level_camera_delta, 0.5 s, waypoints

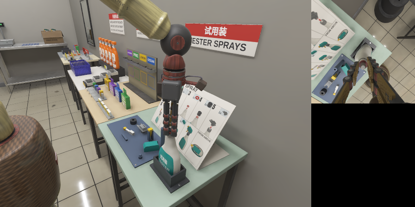R 52 328 458, 0 100 0, -27 0 -96, 24. Camera 548, 0 46 89, 100 0 0

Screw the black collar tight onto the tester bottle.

R500500500500500500514
